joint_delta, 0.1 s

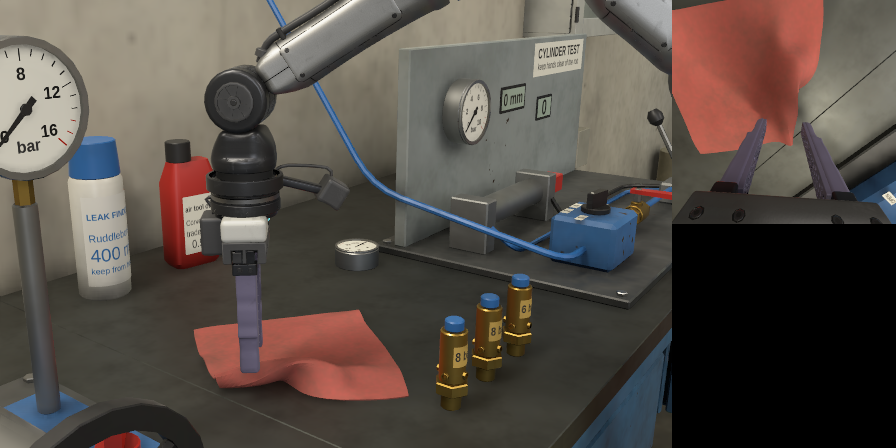R joints -32 30 15 78 0 58 -8, 425 265 42, 0 0 -100, -64 76 0, 44. Camera -49 746 361, 59 -76 -28, -79 -61 0

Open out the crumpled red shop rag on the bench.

R500507513508499470500500
